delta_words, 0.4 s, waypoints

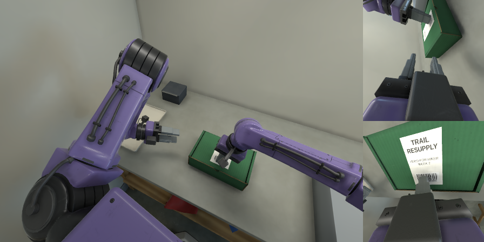R 152 572 302, -21 97 11, 85 24 -46, 0. L -26 531 385, 97 24 3, -24 97 -1, 40. Base. Head 34 49. Camera 664, 0 75 66, 100 0 0

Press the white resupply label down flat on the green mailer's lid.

R right 58 up 57 near 24 tipaway 0 open 46 L right 0 B500500500 E499500
